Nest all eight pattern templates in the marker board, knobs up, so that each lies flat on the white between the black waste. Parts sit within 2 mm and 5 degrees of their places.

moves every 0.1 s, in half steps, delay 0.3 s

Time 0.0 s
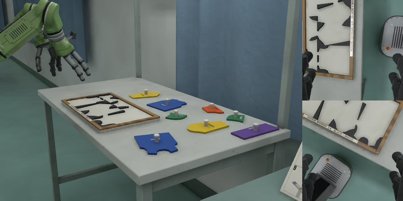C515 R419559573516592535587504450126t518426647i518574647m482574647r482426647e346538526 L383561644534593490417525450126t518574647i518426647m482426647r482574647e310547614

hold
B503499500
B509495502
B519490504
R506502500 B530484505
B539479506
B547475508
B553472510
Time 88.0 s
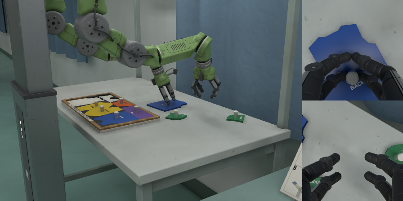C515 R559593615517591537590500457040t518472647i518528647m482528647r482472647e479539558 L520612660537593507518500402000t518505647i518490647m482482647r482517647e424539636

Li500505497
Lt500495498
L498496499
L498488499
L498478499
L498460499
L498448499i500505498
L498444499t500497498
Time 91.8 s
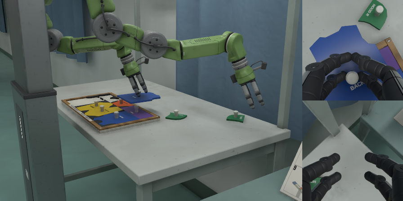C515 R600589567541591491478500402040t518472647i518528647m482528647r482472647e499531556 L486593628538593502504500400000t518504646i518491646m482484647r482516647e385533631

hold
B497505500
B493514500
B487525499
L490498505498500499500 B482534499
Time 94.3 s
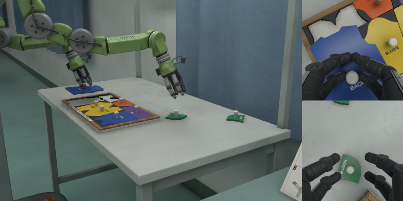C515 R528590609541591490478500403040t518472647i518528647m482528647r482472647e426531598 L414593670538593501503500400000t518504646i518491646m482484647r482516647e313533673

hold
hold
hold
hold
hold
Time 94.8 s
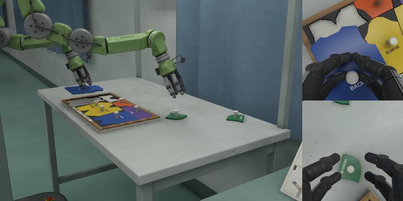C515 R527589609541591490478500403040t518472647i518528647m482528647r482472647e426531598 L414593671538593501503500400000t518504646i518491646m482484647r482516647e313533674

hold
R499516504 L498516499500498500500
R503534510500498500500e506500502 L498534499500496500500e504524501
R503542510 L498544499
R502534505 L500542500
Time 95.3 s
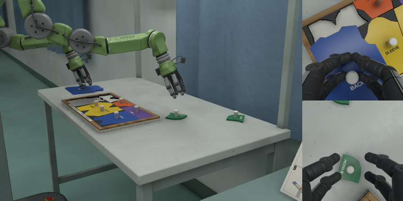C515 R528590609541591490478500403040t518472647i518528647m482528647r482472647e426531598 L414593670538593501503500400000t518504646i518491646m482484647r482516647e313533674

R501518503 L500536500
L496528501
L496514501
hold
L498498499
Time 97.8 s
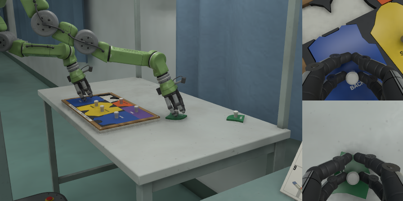C515 R528612611542591491478500402000t518493647i518509647m482517647r482483647e430532600 L414609670537593502505500400000t518504646i518491646m482484647r482516647e314537674

Rt500502498i500496497m500495498r500506498
Rt500502499
R498496499m500496499
R498488499
R497476501
R497462501
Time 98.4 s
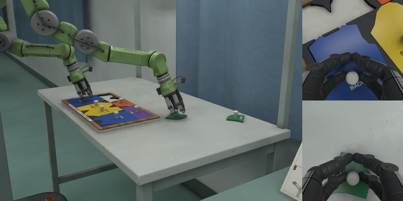C515 R528612611542591491478500402000t518494646i518507646m482516646r482485646e430532600 L414609670537593502505500400000t518504646i518491646m482484647r482516647e314537674

R498450499
R498444499
R498446499
R497466501
R498484499
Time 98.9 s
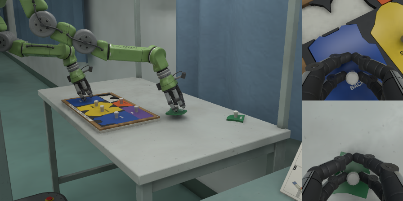C515 R528605611542590491479500402000t518494646i518507646m482516646r482485646e429531599 L414609670537593502505500400000t518504646i518491646m482484647r482516647e314537674

hold
R498498499
R495496502500498500500 Lt500498499i500502499m500504498r500496498
R483488513500486500500 Lt500515505i500487504m500491503r500509503
R469480527500470500500 Lt500545507i500457506m500464505r500536505
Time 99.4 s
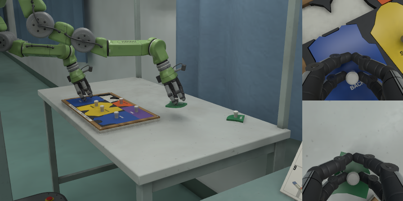C515 R528598610542590491479500402000t518494646i518507646m482516646r482485646e428530599 L414609670537593502505500400000t518504646i518491646m482484647r482516647e314537674

R451482540500458500500 L496498501t500564502i500441502m500446501r500555501
R444490548500450500500 L494498500t500553496i500446497m500449496r500552496
R441496551500446500500 L496500501t500530493i500468494m500459490r500538491
R441498551500444500500 L499492502i500487495m500484494r500513495
R441500551500444500500 L500474506500498500500i500497498m500498499r500501499
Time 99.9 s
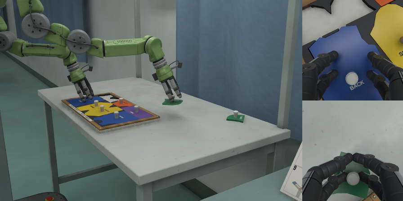C515 R523595616543590499496500400000t518494646i518507646m482516646r482485646e421532598 L414608670538593502505500400073t518545654i518456653m482456652r482544652e314537674

R439500550500444500500 L502454511500496500500i500499499m500505502
R439498550502446501500 L508438526500492500500i500500499
R437498550502446501500 L511432545500488500500t500499500m500503501e512494491
R438500548499444502500e485504499 L521434565500484500500e523506489
R440500548499444502500e483508500 L526444582500480500500e519506494
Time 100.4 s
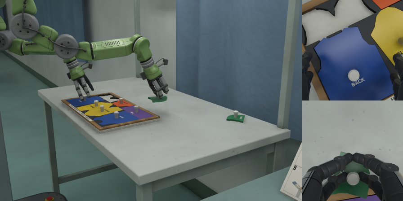C515 R508595629539590518544499410000t518494646i518507646m482516646r482485646e409536596 L414604672537593502506500400126t518575647i518425647m482423646r482575646e314536673

R439500550502446501500 L531452596502476501500
R437500550502446501500 L530460605502474501500
R437498550499444502500 L531460607502472501500
R437498550499444502500 L529462606502472501500
R438498548502444501500 L531462607502472501500
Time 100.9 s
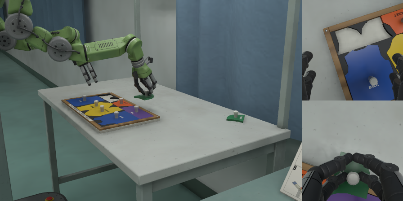C515 R492595642526590534581499441000t518494646i518507646m482516646r482485646e403539596 L419589689537593507521499402126t518574647i518426646m482426647r482575646e321535671

R436500547502444501500 L532462605502472501500
R437498545499446502500 L530464598503474499500
R437498545499446502500 L527468589501476498500
R439498546500446500500 L520474573501480498500
R437500545500444500500 L516478557502484501500
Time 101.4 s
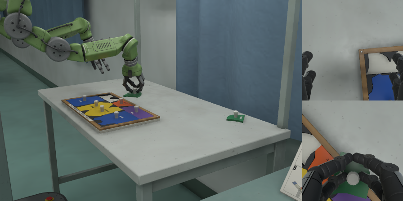C515 R476595655506590542599499487000t518494646i518507646m482516646r482485646e401538597 L428579717533593516544500410126t518574647i518426646m482426647r482575646e337533676

R437498543499444502500 L506488530502492501500
R437500543499446502500 L501494509
R437502543502446501500
R438510541502446501500
R448524537500454500500
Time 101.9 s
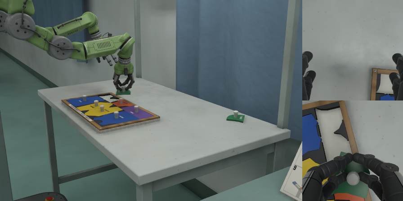C515 R459595667486591539594500535000t518494646i518507646m482516646r482485646e402537602 L433573735530593521557500418126t518574647i518426646m482426647r482575646e348530684

R458540527499464502500
R473544516499478502500
R487536508500488500500
R496520501
hold
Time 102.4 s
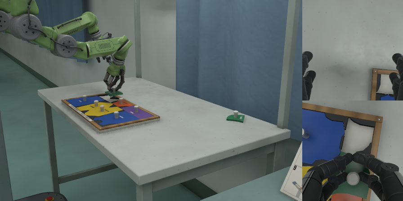C515 R445600677470591530571500571000t518494646i518507646m482516646r482485646e404537609 L433573735531593521557500418126t518574647i518426646m482426647r482575646e348530684

R499498497
hold
hold
hold
hold
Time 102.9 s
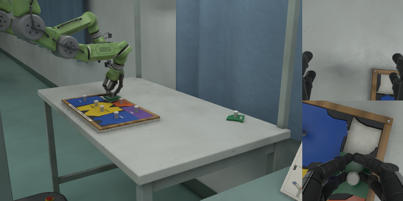C515 R443605678469591528567500575000t518494646i518507646m482516646r482485646e405538610 L433573735531593521557500418126t518574647i518426646m482426647r482575646e348530684

R501498498
hold
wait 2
R498500499
R498504499
R498508499
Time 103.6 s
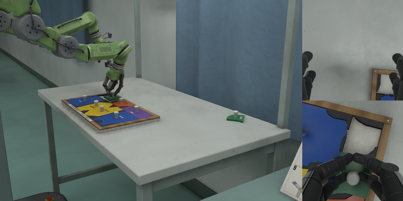C515 R443605678469591528567500575000t518494646i518507646m482516646r482485646e405538610 L433573735531593521557500418126t518574647i518426646m482426647r482575646e348530684

R498510499
R501510498
R499508497
R499506497
R499506497
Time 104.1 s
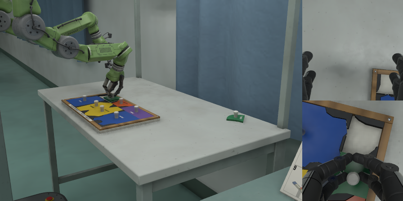C515 R443607678469591528567500574000t518494646i518507646m482516646r482485646e405538610 L433573735531593521557500418126t518574647i518426646m482426647r482575646e348530684

hold
hold
hold
R498498499t500500499i500499499m500497499r500503499
Rt500491501i500508501m500503500r500497500
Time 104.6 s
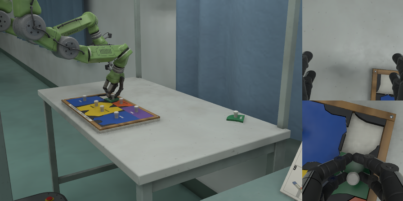C515 R444609678469591528567500574000t518494646i518507646m482516646r482485646e406539610 L433573735531593521557500418126t518574647i518426646m482426647r482575646e348530684

Rt500481501i500517501m500510500r500490500
Rt500480501i500520501m500512500r500488500
hold
hold
hold
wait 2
